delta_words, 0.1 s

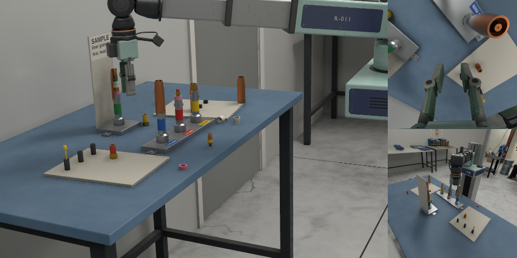R -194 383 1646, 0 100 0, 39 0 -92, 30. Camera 1388, -1 29 96, 100 5 0

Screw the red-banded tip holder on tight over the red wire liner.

R left 29 down 27 near 57 ccw 29
